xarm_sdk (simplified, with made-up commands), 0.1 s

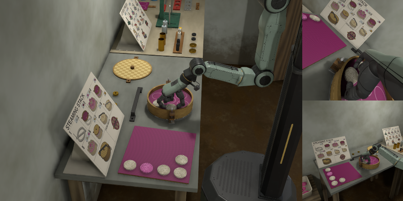R 481 173 52, 0 0 -100, 96 29 0, 34, tips 20 20 134, 21 92 135, 8 54 76, -13 52 67. Base. Camera 175 1644 1214, 22 -77 -60, -96 -27 0
arm.set_servo_cartesian([481.4, 173.3, 52.1, -180.0, 0.3, 106.9])
arm.set_gripper_position(254)
arm.move_thumb(20.0, 19.5, 133.7)
arm.move_index(21.2, 92.2, 134.8)
arm.move_middle(8.0, 53.9, 75.5)
arm.move_ring(-13.4, 52.1, 67.1)
base.move(0.0, 0.0, 0.0)

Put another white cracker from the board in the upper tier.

arm.set_servo_cartesian([481.3, 173.3, 53.4, -179.9, 0.3, 106.9])
arm.set_gripper_position(266)
arm.move_thumb(19.6, 18.0, 136.7)
arm.move_index(20.7, 93.7, 137.8)
arm.move_middle(8.0, 53.4, 78.0)
arm.move_ring(-13.4, 51.2, 69.1)
